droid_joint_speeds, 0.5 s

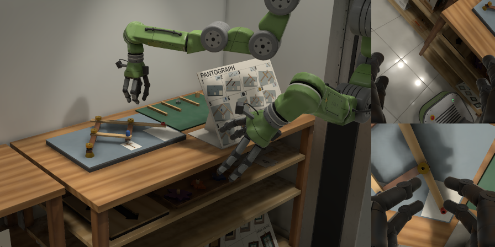R joints 45 16 65 13 37 -115 140, 448 -573 151, -2 -1 -100, -84 -55 2, 29, tips 19 -23 147, 18 23 147, -18 22 147, -18 -22 147. L joints 21 -29 80 64 84 -122 97, 524 192 264, 41 -55 -73, -52 -80 31, 126, tips 18 74 147, 18 -74 147, -18 -74 147, -18 74 147. Torso joints 737. Base. Camera 1173 1157 809, -44 -81 -38, -88 47 2

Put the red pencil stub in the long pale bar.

[0.30, -0.08, 0.10, 0.13, -0.08, -0.22, -0.81, 0.77, 0.000, 0.000, 0.000, 0.000, 0.000, 0.000, 0.000, 0.000, 0.000, 0.000, 0.000, 0.000, 0.00, 0.00, 0.00, -0.01, 0.00, 0.00, -0.01, 0.00, 0.000, 0.000, 0.000, 0.000, 0.000, 0.000, 0.000, 0.000, 0.000, 0.000, 0.000, 0.000, 0.001, 0.000, 0.000, 0.000]
